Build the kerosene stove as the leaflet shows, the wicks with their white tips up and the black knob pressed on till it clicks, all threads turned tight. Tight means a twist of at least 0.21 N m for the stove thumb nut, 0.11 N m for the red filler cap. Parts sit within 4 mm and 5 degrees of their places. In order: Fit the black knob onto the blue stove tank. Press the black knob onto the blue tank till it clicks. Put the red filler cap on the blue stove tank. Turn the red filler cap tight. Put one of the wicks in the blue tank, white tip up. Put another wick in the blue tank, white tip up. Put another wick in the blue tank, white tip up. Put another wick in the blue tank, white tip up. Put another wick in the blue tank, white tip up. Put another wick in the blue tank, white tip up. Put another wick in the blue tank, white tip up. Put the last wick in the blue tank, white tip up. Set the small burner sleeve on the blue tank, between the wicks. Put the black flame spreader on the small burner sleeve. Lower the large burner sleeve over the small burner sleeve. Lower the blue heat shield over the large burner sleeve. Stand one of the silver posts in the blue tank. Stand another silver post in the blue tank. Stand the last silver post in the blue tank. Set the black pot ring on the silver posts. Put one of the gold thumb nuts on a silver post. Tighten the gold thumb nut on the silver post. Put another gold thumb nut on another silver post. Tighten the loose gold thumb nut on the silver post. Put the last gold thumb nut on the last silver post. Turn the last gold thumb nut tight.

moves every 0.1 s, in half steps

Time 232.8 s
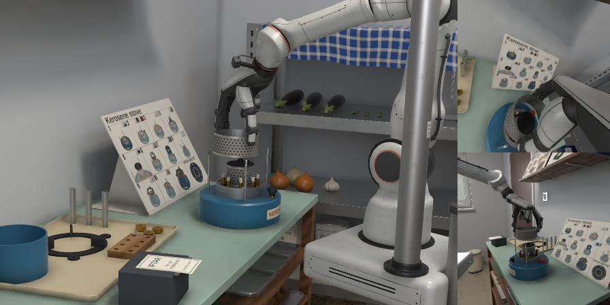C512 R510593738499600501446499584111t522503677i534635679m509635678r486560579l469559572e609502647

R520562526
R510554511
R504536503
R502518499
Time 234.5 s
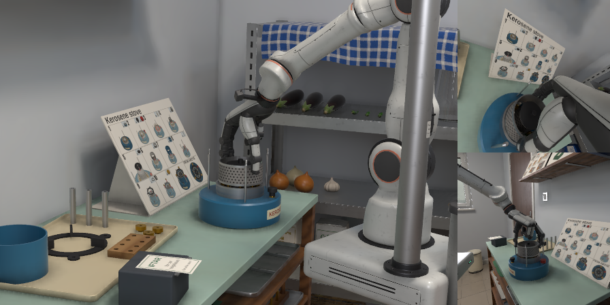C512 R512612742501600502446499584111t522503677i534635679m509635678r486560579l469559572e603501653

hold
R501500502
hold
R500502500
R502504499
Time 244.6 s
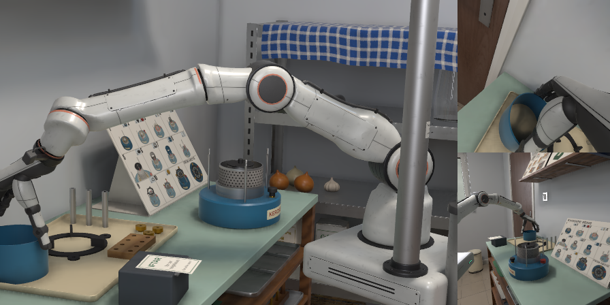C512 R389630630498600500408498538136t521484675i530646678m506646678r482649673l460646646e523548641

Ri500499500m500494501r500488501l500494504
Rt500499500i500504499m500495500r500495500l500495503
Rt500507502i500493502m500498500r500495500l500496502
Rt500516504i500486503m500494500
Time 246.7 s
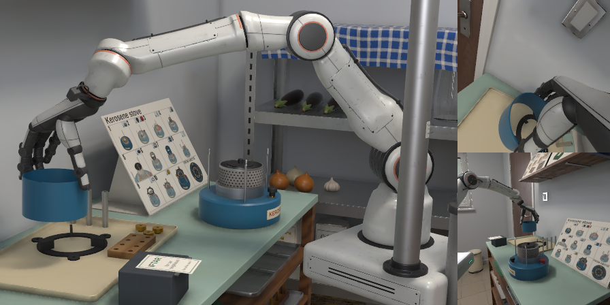C512 R410600649497600500410497543135t522487676i530643677m506643678r482636673l461636652e544521650

R579464568501510497500
R579468568501510497500
R580468572501510497500
R582468571501510497500
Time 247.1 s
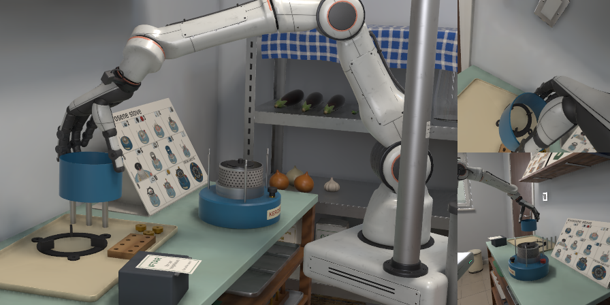C512 R427593664497600500413497550135t520487676i530643677m506643678r482636673l461636652e560511654

R579468570503512496500
R579468568503512496500
R577468569501510497500
R579468570501510497500
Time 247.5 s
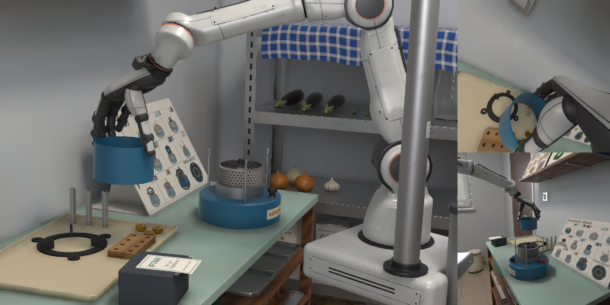C512 R443587680497600501418497557135t520487676i530643677m506643678r482636673l461636652e576505657

R580470572501512497500
R579470570501512497500
R579468570501512497500
R579468570501510497500
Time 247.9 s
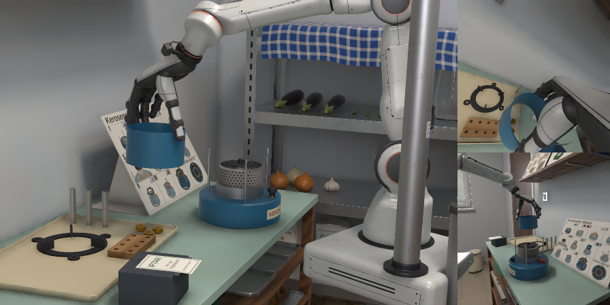C512 R460581695497600501423497564135t520487676i530643677m506643678r482636673l461636652e590502657

R579470570501510497500t500527505r501498500
R580472572501510497500
R579474573501510497500
R581478574501510497500
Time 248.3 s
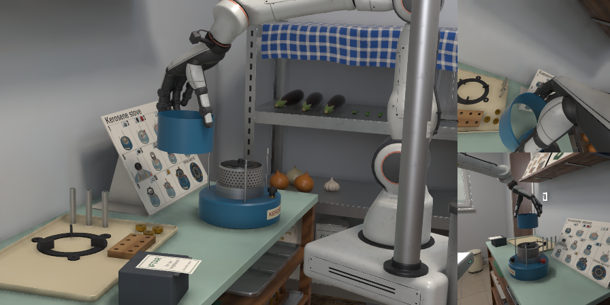C512 R477575711497600501428497569135t521486676i530643677m506643678r483636673l461636652e602501655

R579484570501510497500
R579492570501508497500
R580500572502506499500
R578512571502504499500
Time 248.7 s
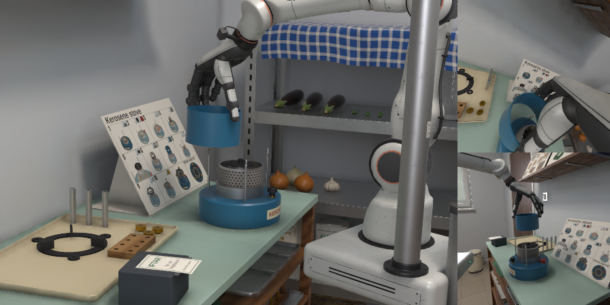C512 R495575726497600501432497573135t520486676i530643677m506643678r483636673l461636652e610502650

R574526568
R566542561
R554562551t501527505m500489501
R544576539
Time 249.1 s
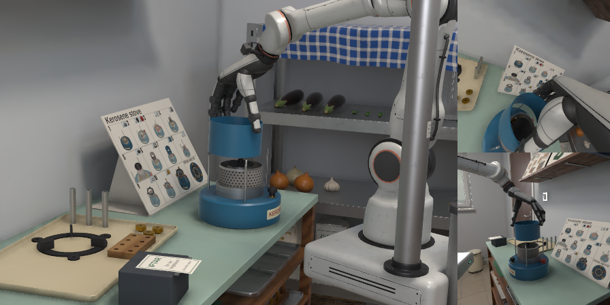C512 R508586739498600501432498573135t521486676i530643677m506643678r483636673l461636652e609502646

R528578524
R515572513502502499500
R507558505
R504536503
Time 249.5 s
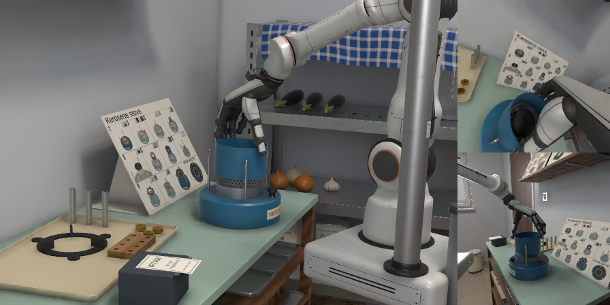C512 R512601741498600501432498573135t521486676i530643677m505643678r483636673l461636652e606502649

R501516502
R500504500
hold
hold
hold
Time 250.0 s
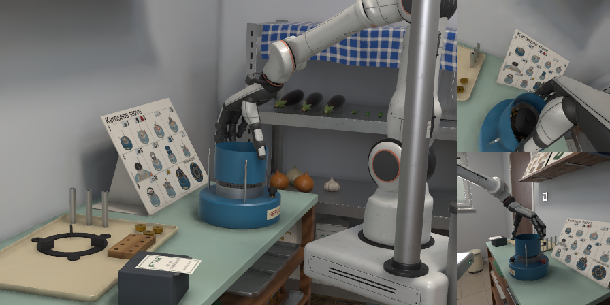C512 R511602741498600501432498574135t521486676i530643677m505643678r483636673l461636652e606502649

hold
hold
R500500500
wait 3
R502500499501500497500
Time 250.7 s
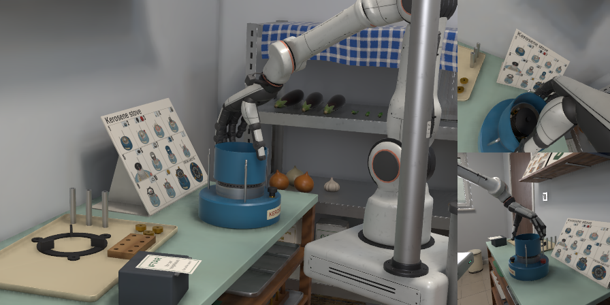C512 R511602741498600501432498574135t521486676i530643677m505643678r483636673l461636652e605502650

R501504502500500496500
R499506503500500496500
R501508502
R500506500
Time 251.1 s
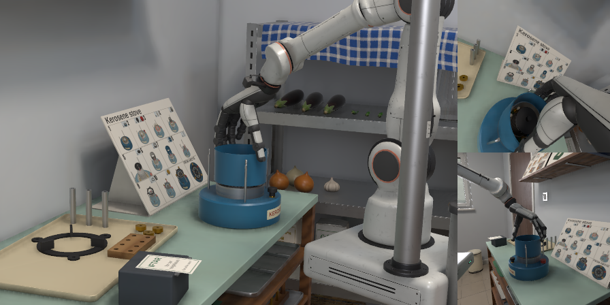C512 R511604742501600502432500574135t521486676i530643677m505643678r483636673l461636652e604502651

R502504499
R502504499
R502504499
R502504499t499527505m501489501r500497500
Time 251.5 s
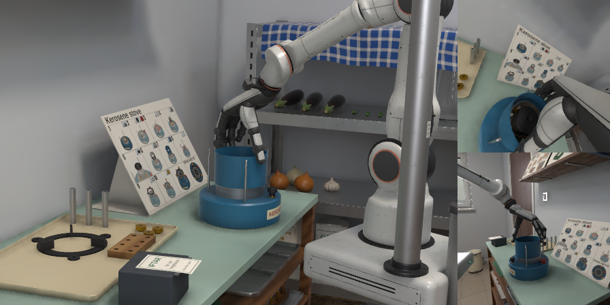C512 R511606742501600502432500574135t521486676i530643677m505643678r483636673l461636652e604502651

R503504501
R503504501
R502506499
R500508500
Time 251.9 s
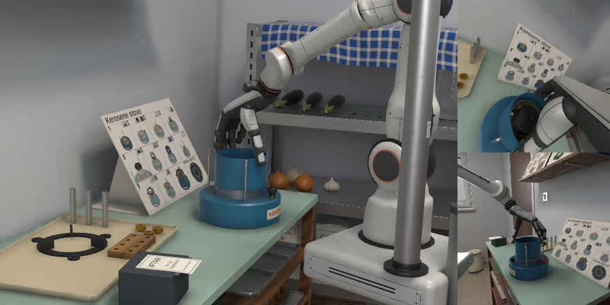C512 R511607742501600502432500574135t521486676i530643677m506643678r482636673l461636652e603502652

R500508500
R502508499
R502508499
R503510501
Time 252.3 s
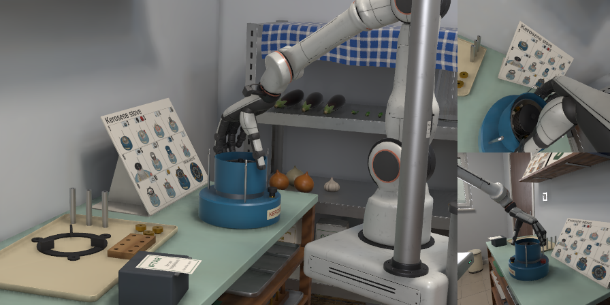C512 R511610742501600502432500573135t521486676i530643677m506643678r482636673l461636652e603502653

R501510502
R500508500
R502508499
R504508498
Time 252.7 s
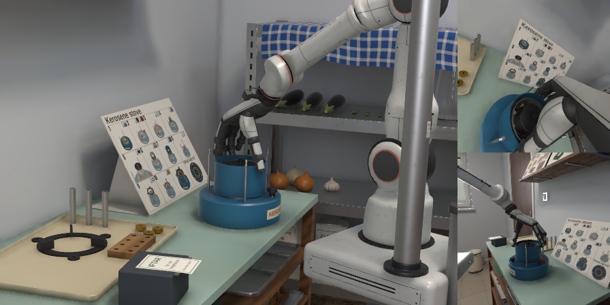C512 R511612742501600502432500573135t521486676i530643677m506643678r482636673l461636652e602501654

R502506499
R500502500
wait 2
Rt499517504i499490502m500493501r501498500
Rt500504501i500498500m500498500r500499500
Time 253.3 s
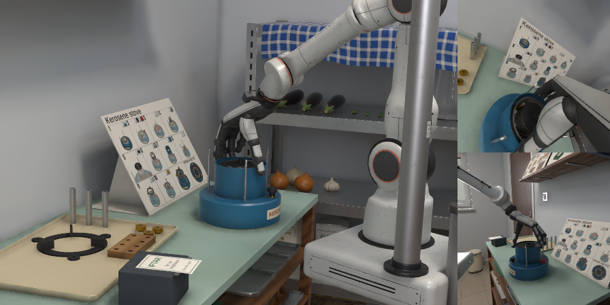C512 R511613742501600502432500573136t521485675i530643677m506643678r482636673l461636652e601501654

Rt500499500i500501500m500501500r500501500l500501500
Rt500499499i500502500m500502500r500502500l500502499
Rt500497498i500502500m500502500r500503500
Ri500501501m500503500r500503500l500504498
Rt500494496i500507498m500509497r500509500l499509496
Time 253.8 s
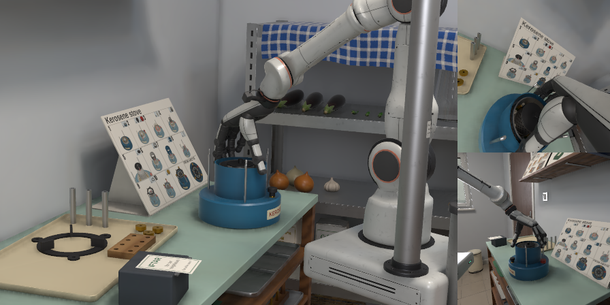C512 R511613742501600502432500573136t522481673i531646677m506645678r482639673l461636652e601501654

Rt500493496i500509496m500509497r500514498l499513493
Rt502495498i500510496r500514497l500511494
R502488499t498500501i499509496
R502470499t498502502i500508496m500501500l500505497
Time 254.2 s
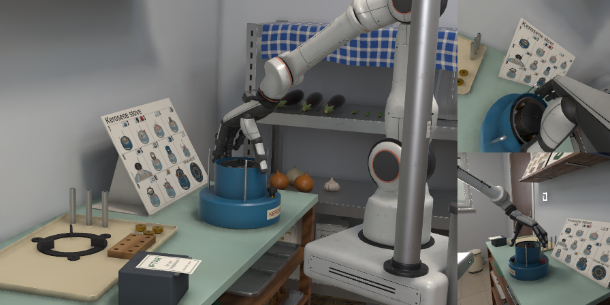C512 R511612742501600502432500574136t522476671i530655675m505654675r482654670l462645647e602501654

R502458499t500502501i500503498l499505497
R502460499t504500500l499505497
R500472500t501501500l499505497
Rl499505497
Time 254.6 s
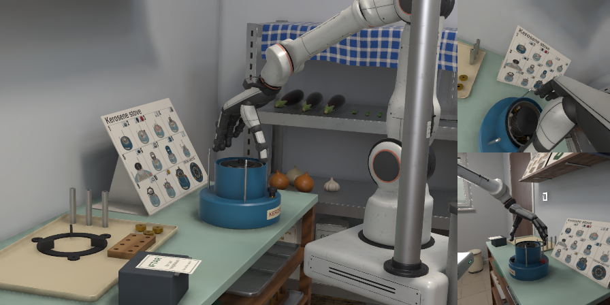C512 R511604742501600502432499574136t523478672i530652676m505655675r482655670l461649645e604502651

R501498502
hold
hold
R502500499
Rt500501501i501502499m501499501r500485502l500498501
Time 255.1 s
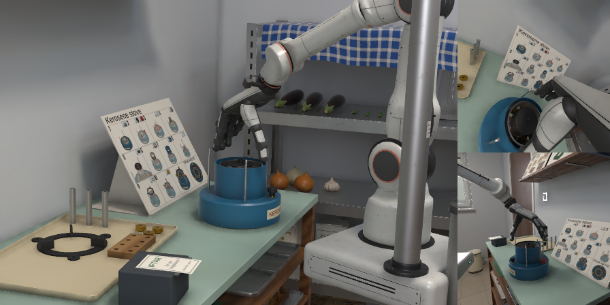C512 R511604742501600502432500574136t522479672i530652676m505655675r482655670l460653642e604502651

Rt500503502i503499501m502497502r500447496l502465511
Rt500505503i504498501m503495502r502411460l507421497
Rr504424428l510410456
Rm501497501r503464437l507444435
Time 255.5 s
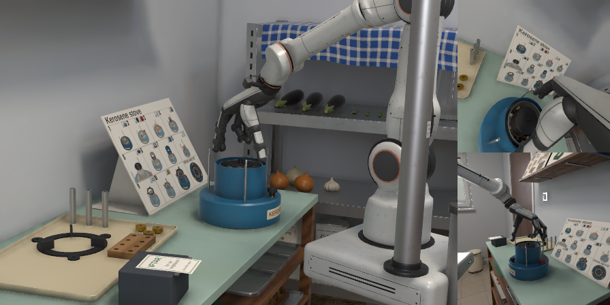C512 R511604742501600502432500574136t522484675i534650677m508650677r484563630l467570636e604502651

Ri500499500r501493471l503484453
Rr500499495l500501480
Rr500500497
Rr500500497l500501496
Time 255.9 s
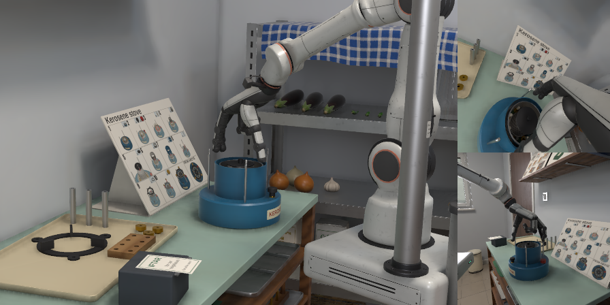C512 R511604742501600502432500574136t522484675i534648677m508649678r486557599l470555587e604502651

Rr500500497
Rr500500497
Rr500500497
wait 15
R502496499t499503501i500498501m500499500
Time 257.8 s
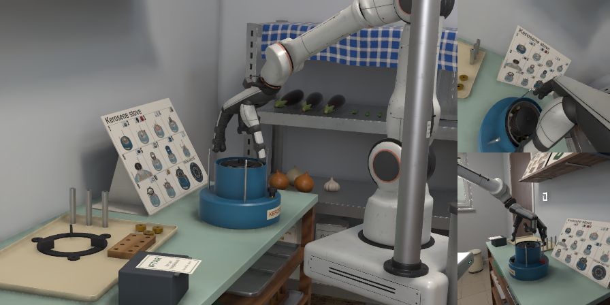C512 R511604742501600502432500574136t522484675i534649677m509649678r486557594l469555585e604502651

R500480500t499512501i500490501m500494500
R497462499t499517501i500484501m500488500
R495438498t500514500m500488500
R492420497500502500500t500512500i500490500m501488500
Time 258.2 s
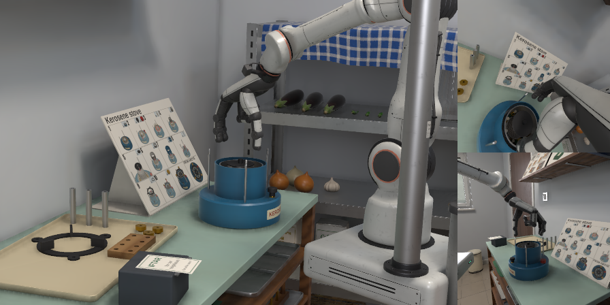C512 R510594742501600502433499574111t521502676i534633678m508636678r486557594l469555585e606502649

R482414495t500513500i500488500m501488500
R470416495t500515500i500488500m500488500
R460428491t500513500i500488500m500488500
R452444488t500511500i500488500m500488500
